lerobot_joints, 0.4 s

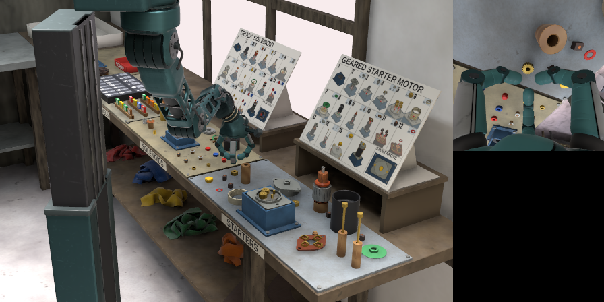R joints -78 33 60 -32 -68 -125, 242 504 48, 0 0 -100, -88 -48 0, 23, tips 0 -20 137, 17 10 136, -17 10 136. Torso joints 788. Base. Camera 340 -1473 951, -6 91 -40, 100 6 0
{"j1.pos": -78.0, "j2.pos": 33.4, "j3.pos": 60.2, "j4.pos": -31.8, "j5.pos": -68.5, "j6.pos": -125.4, "grip.pos": 16, "thumb_x.pos": 0.0, "thumb_y.pos": -20.4, "thumb_z.pos": 136.7, "index_x.pos": 17.0, "index_y.pos": 9.8, "index_z.pos": 136.3, "middle_x.pos": -17.4, "middle_y.pos": 10.0, "middle_z.pos": 136.2, "t1.pos": 787.5, "forward.pos": 0.0, "left.pos": 0.0, "turn_left.pos": 0.0}

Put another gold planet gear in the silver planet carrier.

{"j1.pos": -78.1, "j2.pos": 33.7, "j3.pos": 59.0, "j4.pos": -32.1, "j5.pos": -67.6, "j6.pos": -124.8, "grip.pos": 16, "thumb_x.pos": 0.0, "thumb_y.pos": -20.6, "thumb_z.pos": 136.8, "index_x.pos": 17.1, "index_y.pos": 10.3, "index_z.pos": 136.5, "middle_x.pos": -17.3, "middle_y.pos": 10.3, "middle_z.pos": 136.2, "t1.pos": 787.5, "forward.pos": 0.1, "left.pos": 0.0, "turn_left.pos": 0.0}
